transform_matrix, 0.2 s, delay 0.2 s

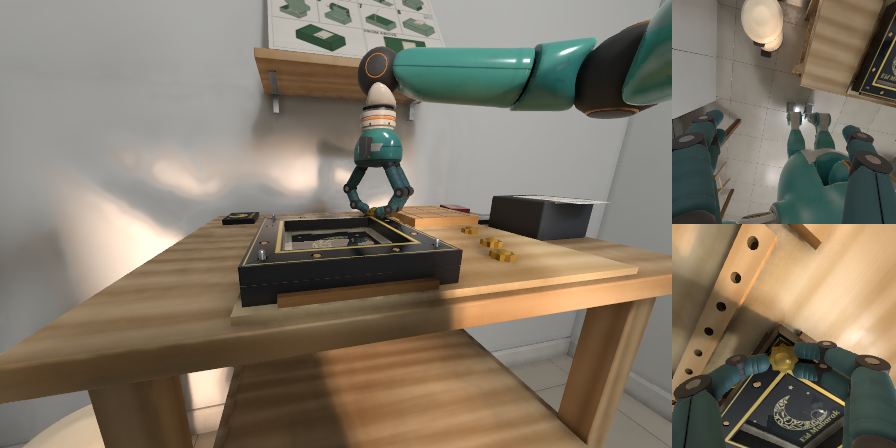R 535 -256 849, -1 0 -100, -88 -48 1, 22, tips 0 -23 130, 12 17 131, -12 15 131. L 359 192 1070, 0 0 -100, 0 -100 0, 126, tips 0 75 145, 12 -74 147, -12 -74 147. Base. Camera 178 -35 925, 91 -36 -22, -37 -93 0
right matrix: 0.477 -0.879 -0.008 0.535 -0.879 -0.477 -0.004 -0.256 0.000 0.009 -1.000 0.849; gripper: 0.022; thumb: 0.000 -0.023 0.130; index: 0.012 0.017 0.131; middle: -0.012 0.015 0.131
left matrix: 1.000 0.000 0.000 0.359 0.000 -1.000 0.000 0.192 0.000 0.000 -1.000 1.070; gripper: 0.126; thumb: 0.000 0.075 0.145; index: 0.012 -0.074 0.147; middle: -0.012 -0.074 0.147
base: 0.000 0.000 0.000

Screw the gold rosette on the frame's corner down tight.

right matrix: -0.065 -0.998 -0.009 0.536 -0.998 0.065 0.000 -0.255 0.000 0.009 -1.000 0.849; gripper: 0.005; thumb: 0.000 -0.016 0.127; index: 0.012 0.012 0.129; middle: -0.012 0.012 0.129
left matrix: 1.000 0.001 0.000 0.359 0.001 -1.000 0.000 0.192 0.000 0.000 -1.000 1.070
